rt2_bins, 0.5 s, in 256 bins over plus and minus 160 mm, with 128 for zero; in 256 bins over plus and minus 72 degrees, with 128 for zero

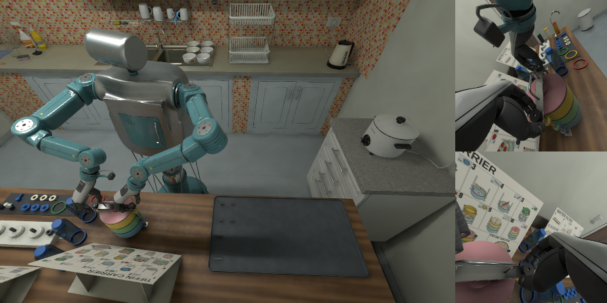R 481 -83 210, 0 0 -100, 90 -43 0, 30, tips 14 24 124, 21 69 125, 4 69 125. L 449 72 210, -1 0 -100, -66 76 0, 31, tips 17 -24 124, 21 -70 125, 4 -70 125. Base. Camera 773 548 991, -66 -13 -74, -19 98 0

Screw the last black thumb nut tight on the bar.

0 105 119 165 128 128 128 177 128 128 128 128 128 128 129 128 128 105 138 166 128 128 128 176 127 128 128 128 128 128 128 128 128 128 128 128
